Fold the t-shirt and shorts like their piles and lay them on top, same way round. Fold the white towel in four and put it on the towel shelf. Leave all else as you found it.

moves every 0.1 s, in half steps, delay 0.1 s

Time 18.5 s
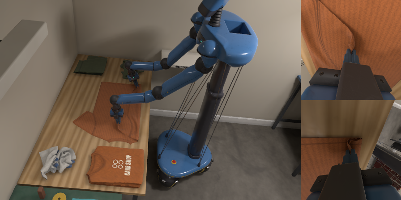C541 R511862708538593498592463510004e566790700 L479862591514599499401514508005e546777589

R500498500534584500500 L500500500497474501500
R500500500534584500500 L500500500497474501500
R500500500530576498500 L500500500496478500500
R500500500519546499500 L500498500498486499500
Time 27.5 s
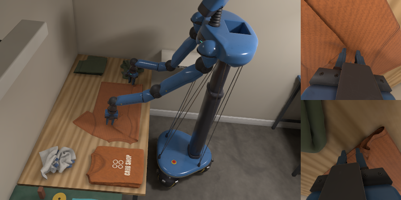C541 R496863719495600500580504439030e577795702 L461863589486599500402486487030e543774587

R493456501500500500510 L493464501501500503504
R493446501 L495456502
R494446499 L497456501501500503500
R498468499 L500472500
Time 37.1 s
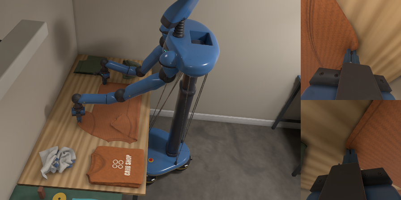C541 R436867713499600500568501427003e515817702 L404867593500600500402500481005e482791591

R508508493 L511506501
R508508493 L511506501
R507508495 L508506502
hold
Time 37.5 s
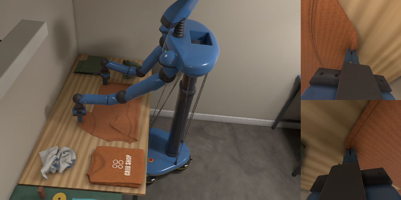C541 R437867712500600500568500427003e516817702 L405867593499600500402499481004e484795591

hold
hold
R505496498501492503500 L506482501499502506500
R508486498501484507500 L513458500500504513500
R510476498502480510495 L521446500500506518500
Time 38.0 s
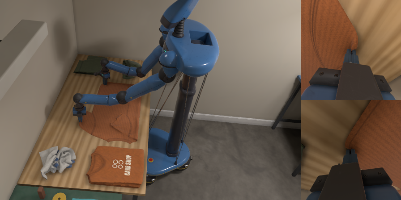C541 R437866712499600500570501428003e517818702 L406865593497600500402497481004e487798591

R513472500502480510500 L527444501500506518500
R513476500502482508500 L531446501500504518500
R512480499502482508500 L532450499500504518500
R512480499502480508500 L534454500500506518500
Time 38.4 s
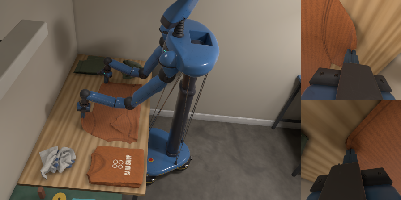C541 R440861712492600501579507439002e522820701 L411853593483599500402484485004e499810590

R515482501502480508500 L537456499500506518500
R516482500503478511500 L544456498500506518500
R521482500505474512500 L551456498500506518500
R523482499507474513500 L560456498497508519500
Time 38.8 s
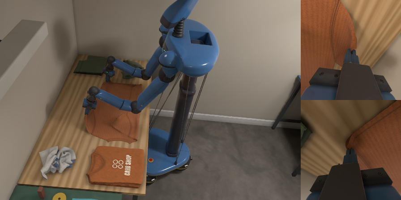C541 R443856711483599501588516455002e530824700 L421842593468595501406468490004e515819590

R525484500507474513500 L569458498497508519500
R526488498507472513500 L573462498497506519500
R528490499509472514500 L574466496497506519500
R527492501509472514500 L573474498497508519500
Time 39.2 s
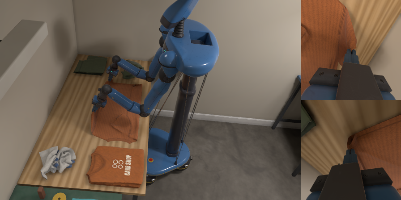C541 R448854711474597502593525473002e537826700 L434834592456590501410456495004e527824589

R525494500508474511500 L573484498497508519500
R526498498510474512500 L572496497497508514500
R526500498511474513500 L569506498496508507500
R525502500513476514500 L569516498494508506500
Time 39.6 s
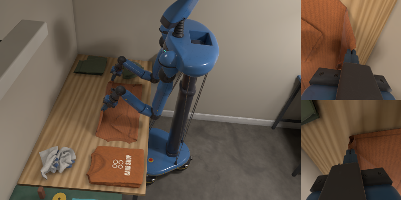C541 R455852711463593502593537498002e551828698 L452831591444583502417444502004e552828589

R525506500514476512500 L570522496494506506500
R525506500514474512500 L567526497494506506500
R523506499511474513500 L564528498494508506500
R521508500511476513500 L560530498494508506500
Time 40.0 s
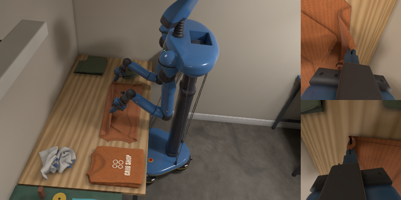C541 R460853711455589503588544517002e560829696 L466835591441581502419441508003e569827588

R519508499513476514500 L554532497495508504500
R518510500514476512500 L547534498496506503500
R516512500516478508500 L544534498495506502500
R514512499516480508500 L541538499495506502500
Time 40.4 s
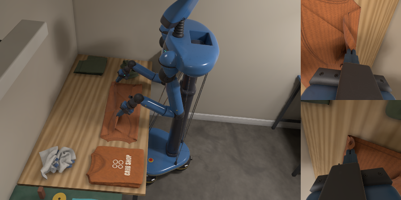C541 R464855711446584502578550538002e571828694 L478842590439579502422439514003e589822588

R514512499516480508500 L537542499495506502500
R513514500516480508500 L535546498496506500500
R513518500516480508500 L532546499496508500500
R512520499516478508500 L530550500496508500500
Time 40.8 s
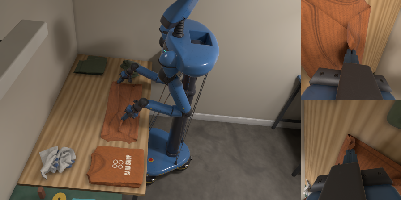C541 R467858711440580503568548555002e579826692 L486851590438579502423439520003e602816588

R509518500514480508500 L525548500496506500500
R504510500509488505500 L514530499
hold
R500500500
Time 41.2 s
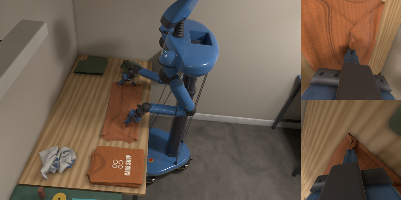C541 R469862710436576503557545569002e584825690 L491861590438579503424440525003e608812589

hold
hold
hold
R500500500500500500510 L500500500500500500510
R500500500500500500507 L500500500500500500506
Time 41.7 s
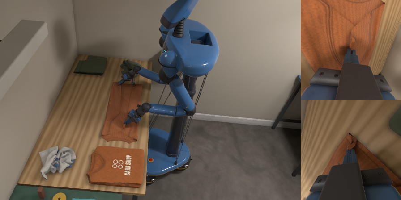C541 R469862710436577503557545569002e584825690 L491861590438579503424440525003e607812589

hold
hold
hold
L500498500500500500497
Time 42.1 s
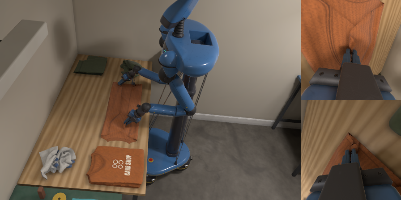C541 R469862710436577503557545569008e584825690 L491861590438579503424440525009e607812589

hold
L500500500500500500505
R500500500500500500508 L500500500500500500512
hold
hold
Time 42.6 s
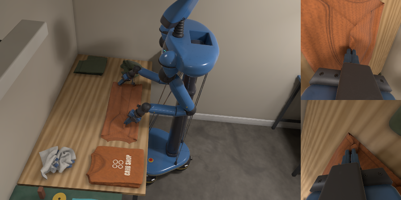C541 R469862710436577503557545569008e584825690 L491861590439579503424440525007e607812589

hold
hold
hold
R500498500500500500508 L500500500500500500508
hold
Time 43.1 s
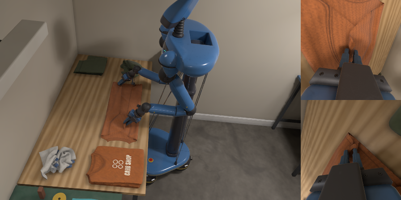C541 R469862710436577503557545569016e584825690 L491861590439579503424440525016e607812589

hold
hold
R500502500499500493500 L502500501498500495500
R503504504498500478500 L506502501499500486500
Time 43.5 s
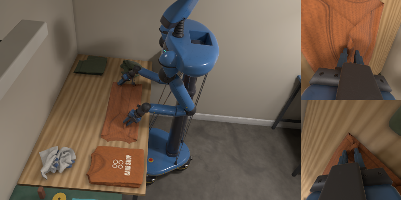C541 R469862710436577503557545569024e584825690 L492861590439579502424441525024e607812589

R504504505499500468500 L509502500500500479500
R508504506498500465500 L512502499499500477500
R512504507499500468500 L514504499500500479500
R514504508500500475500 L517504498499500486500
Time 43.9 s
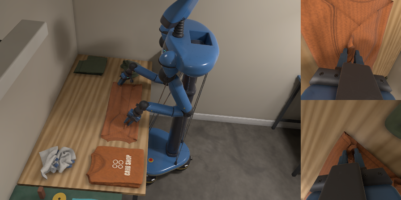C541 R471863712455590502566532568024e575827693 L494861590452588502416453526024e603815588

R515504510500500479500 L520502497499500488500
R518502512500500479500 L522500498501500489500
R518502512500500479500 L522502498499500488500
R520504513500500479500 L524504497499500488500
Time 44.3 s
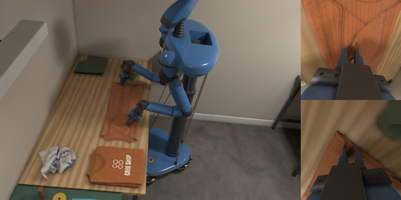C541 R474863714471596501570520568024e567828694 L498862589460592502412461526024e601816589

R523504517500500479500 L525502495498500490500
R526502519500500479500 L529500493498500490500
R528502519499500481500 L531502494501500489500
R531502519499500481500 L532502495501500489500
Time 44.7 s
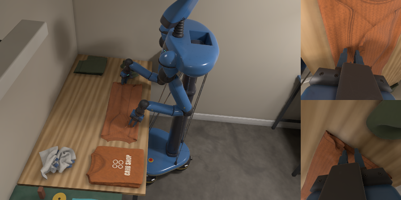C541 R481864718488599501573509568024e561829696 L505862588468595501408469526024e603815591

R526502516500500484500 L525502495500500491500
L511500497
hold
L500500500
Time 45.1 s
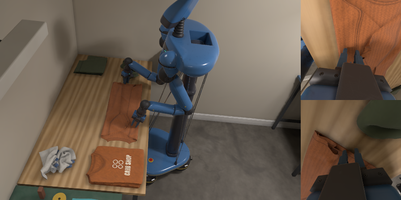C541 R484864720495600500573504568024e560829696 L509863587472596501407473526024e604814592

hold
hold
hold
R499500502
hold
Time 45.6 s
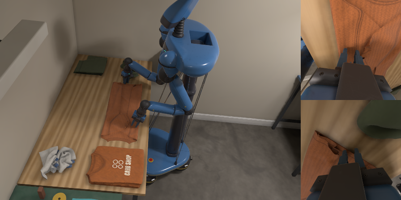C541 R484864720495600500573504568024e560829696 L509863587472596501407473526024e604814592

hold
hold
R500496500 L500496500
R500486500e497486501 L500486500e499488497
R500472500e500470500 L500472500e499470497
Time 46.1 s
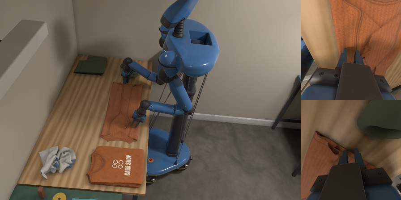C541 R484864720495600500573504568024e560829696 L509862587472596501407473526024e604814592

R500460500e500460500 L500458500e498460499
R501450498e497458501 L500450500e498460499
R500450500e497460501 L500452500e498460499
R500458500e497460501 L500458500e498460499
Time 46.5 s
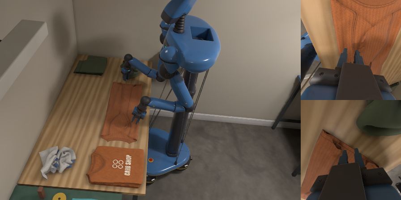C541 R484853720494600500573504568024e559818696 L508851587472596501407473526024e604804592

R500460500e500460500 L500458500e498460499
R500460500e500460500 L500460500e500460500
R502460501e500460500 L501460498e500460500
R502460501e500460500 L503460499e500460500
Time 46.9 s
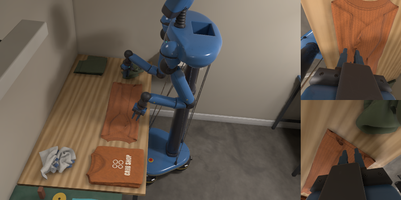C541 R484845720495600500573504568024e559812696 L508843587472596501407473526024e604797592

R501460498e500460500 L502460501e499460497
R501462498e500460500 L500464500e499460497
R500468500e500460500 L498468499e498460499
R500480500e503466499 L500478500e501466498
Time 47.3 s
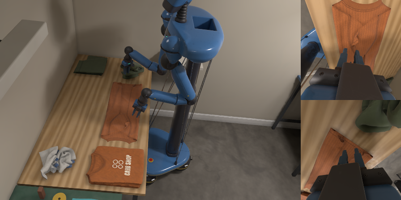C541 R484836720495600500573504568024e559803696 L509834587472596501407473526024e604788592

hold
hold
hold
hold
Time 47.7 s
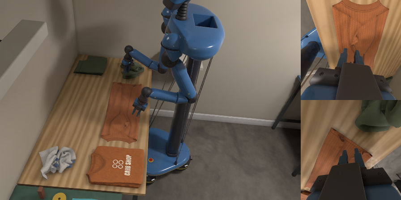C541 R484835720495600500573504568024e560799696 L509833587472596501407473526024e604784592

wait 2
R496498498 B500500499
R494498494 B500499497
R494500490500498500500 B500498495
R491500486500496500500 B499498493
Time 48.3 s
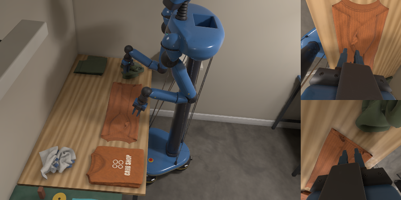C541 R483834720495600500573504568024e560799697 L508833588472596502407473526024e604784592

R488500484500496500500 B498498491
R485500481500496500500 B498497489
R484498475500496500500 B498496487
R482498474498494499500 L500500500 B498496486
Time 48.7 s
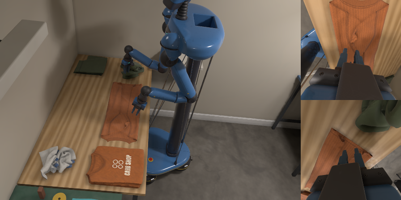C541 R484835720495600501573503568024e560799699 L508833591472596502408473529024e603784593

R478500473498494499500 B498496485
R476500469500494500500 B498496483
R475500466500492500500 B498495482
R474498464499492502500 B497495481
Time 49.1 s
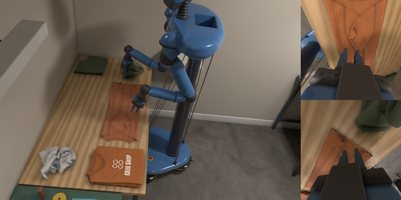C541 R483835720495600501574503568024e561799702 L506833596472596504410473533024e602784593

R473498461499492502500 B497495479
R473500461500492500500 B497494478
R471500460500492500500 B497493478
R470500459498490499500 B496494478
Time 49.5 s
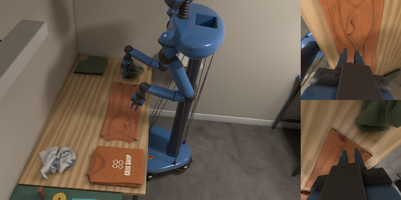C541 R484834720495600501574503568024e562798705 L505833603473596505412473539024e600784594

R468498458497490501500 B497494477
R469498456499490502500 B497494477
R469500456500490500500 B497494476
R469500456500492500500 B496494476
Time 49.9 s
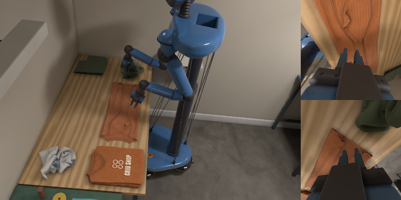C541 R483835720495600500573504568024e563797709 L504833612473596507415473546024e598784596

R471498457500492500500 B496493477
R470498459500490500500 B497493478
R471500460499490502500 B497494478
R471500460499492502500 B497495478
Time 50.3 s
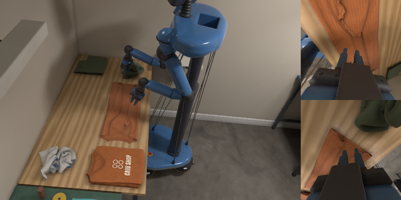C541 R484834720495600501573503568024e563796711 L504833619474596509418473551024e597784597

R472500463500492500500 B497495479
R472498463500492500500 B497494480
R476498465498494499500 B497495482
R477498470497494501500 B498495483
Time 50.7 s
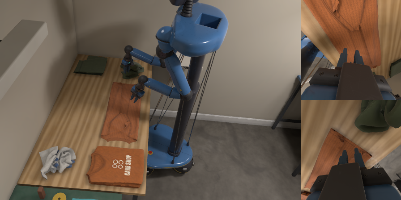C541 R484835721495600501574503568024e564795714 L504833627474596511422473557024e595784598

R478500473499494502500 B498496484
R480500474500494500500 B498496485
R484500475500494500500 B498497487
R486498479500496500500 B498497489
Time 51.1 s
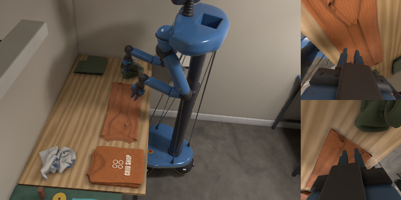C541 R484835721495600500574503567024e565794715 L504833633475596512425473560024e594784599

R486498484500496500500 B499497491
R489498487 B499498493
R493500492500498500500 B499499494
R497500494
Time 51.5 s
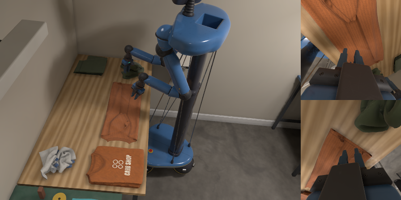C541 R484834721495600500574503567024e565793715 L505833635475596513427473562024e594784600

R498500495 B500499499
hold
hold
R524506497500488500504 L475500530496504498503
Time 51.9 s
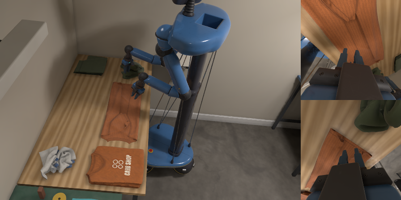C541 R484835721495600501574503567024e565793715 L505833636475596513427473563024e593784600

R548512491498478499508 L447502560496510495506
R553516490499474497500 L437504571494512494500
R549516492501474498512 L440506570494510494509
R547518493498474499500 L445506570494510494500
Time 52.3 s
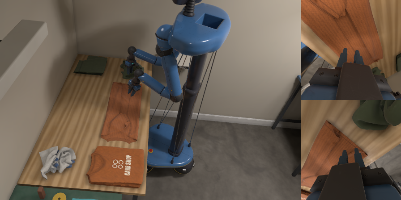C541 R494837719496600499562503578034e576796714 L494834648479597511431477569033e570794603

R545520492498474499504 L449506570494510494504
R542520493499474497500 L451508571494510494500
R538520493499474497500 L454510570494510494503
R536524492498476499500 L455512571496510495500
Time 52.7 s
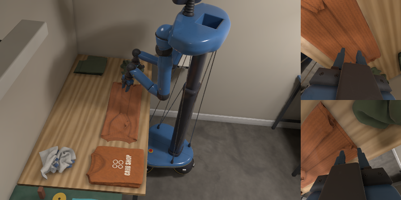C541 R503841717497600498545503589040e584798714 L482836664484598507435484575040e551799615

R533526493498478499503 L459514573496512495500
R531530494498478499500 L459516578494522494500
R531532494498478499500 L461520581494530494500
R528530494496480500500 L463528587496532495500
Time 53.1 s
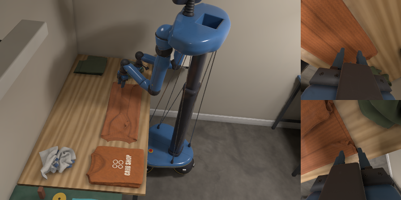C541 R511848716498600496528504596043e592799713 L473839681489599504446491584040e535797628

R525530495496480500500 L464534589496534495504
R518526496498480499500 L467536587496534495500
R514520496498480499503 L471538580496534495505
R506516497497486501500 L476536567496534495500
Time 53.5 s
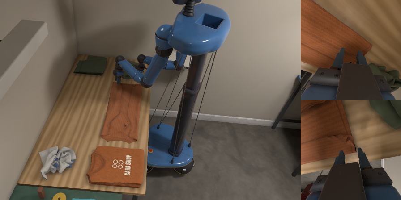C541 R515854715499600494515506599043e595799713 L466846699493600502466496594040e525793640

R503514499500494500500 L481530553496532495500
R503510499500496500500 L488526539497524496500
R501508498500496500500 L491522529496518498500
R503508499 L492520523495516497500
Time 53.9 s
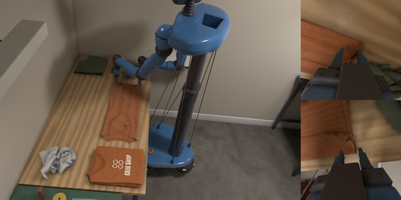C541 R516857714500600493507507600046e596799713 L462854712498600498490501599045e515784654

R501508498500498500500 L493518521495514497500
R500506500500496500500 L494516515495514497500
R500502500 L497512510495514497500
L498506504
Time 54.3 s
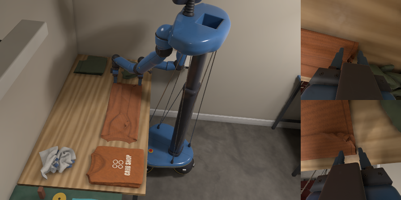C541 R516859714500600493504507600046e596799713 L460858716500600494501506600045e510778661

L500502500500502500500
hold
hold
hold
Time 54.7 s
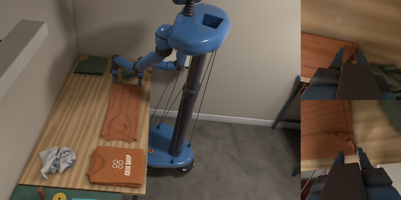C541 R516859714500600493504507600046e596799713 L460859716500600493504507600045e510778662

R501516498 L501514498
R501530498 L501528498
R501530498500498500500 L501530498
R501524498 L501524498
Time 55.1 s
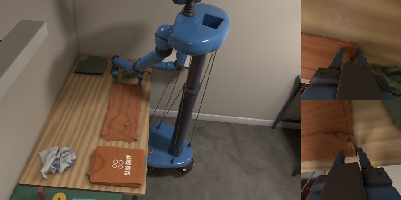C541 R516863714500600493504507600046e596799713 L460863716500600493504507600045e509776663

R501518498 L501518498
R501512498 L500512500
R500508500 L500510500
R500508500 L500508500
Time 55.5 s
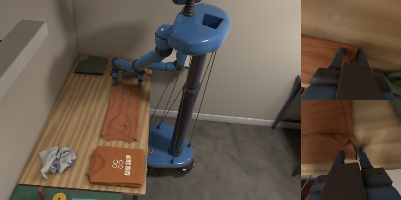C541 R516867714500600493504507600046e596799713 L460867716500600493504507600045e507774665

hold
hold
hold
R502504501500500500494 L500504500500500500494
hold
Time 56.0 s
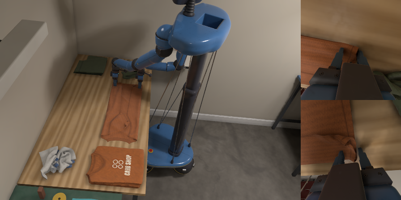C541 R516867714500600493504507600045e596799713 L460867716500600493504507600045e507774665

hold
hold
hold
L500506500
